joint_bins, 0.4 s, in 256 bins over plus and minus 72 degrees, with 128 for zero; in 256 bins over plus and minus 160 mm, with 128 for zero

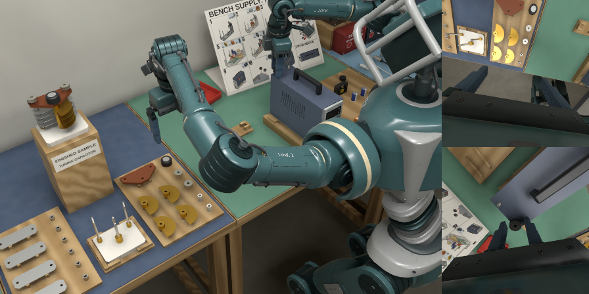R joints 107 5 -87 70 -77 99 1, 489 25 193, 2 1 -100, -91 42 -1, 36. L joints 5 118 14 99 121 -102 14, 344 446 273, 0 0 -100, 0 -100 0, 110. Torso joints 354. Base. Camera -458 839 1001, 63 -40 -67, -57 -82 -4

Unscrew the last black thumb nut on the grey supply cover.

130 128 125 127 131 127 174 83 128 128 128 128 128 128 128 255 128 128 128 128
